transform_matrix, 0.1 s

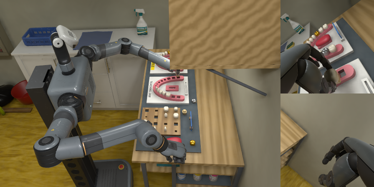R 539 -429 330, 0 -1 -100, 100 -1 0, 13, tips 17 26 123, 25 66 125, 6 44 75, -13 40 67. L 645 403 125, 1 -1 -100, 5 -100 1, 15, tips 17 -24 123, 25 -66 124, 6 -45 64, -14 -42 57. Camera 473 -1008 1270, -6 73 -69, 100 -1 -9
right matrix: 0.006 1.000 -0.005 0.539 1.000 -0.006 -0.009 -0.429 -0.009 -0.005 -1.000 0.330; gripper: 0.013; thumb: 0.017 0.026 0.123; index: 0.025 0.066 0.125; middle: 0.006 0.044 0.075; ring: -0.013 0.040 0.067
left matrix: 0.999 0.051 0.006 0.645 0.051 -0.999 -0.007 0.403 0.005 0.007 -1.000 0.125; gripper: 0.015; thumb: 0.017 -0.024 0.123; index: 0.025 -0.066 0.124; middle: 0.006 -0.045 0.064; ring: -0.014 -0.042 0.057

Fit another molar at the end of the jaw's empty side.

right matrix: 0.006 1.000 -0.005 0.540 1.000 -0.006 -0.009 -0.429 -0.009 -0.005 -1.000 0.330; thumb: 0.017 0.025 0.123; index: 0.025 0.067 0.125; middle: 0.006 0.043 0.074
left matrix: 0.988 0.155 0.008 0.649 0.155 -0.988 0.002 0.430 0.008 -0.001 -1.000 0.106; gripper: 0.000; thumb: 0.019 -0.034 0.121; index: 0.024 -0.056 0.122; ring: -0.013 -0.042 0.056
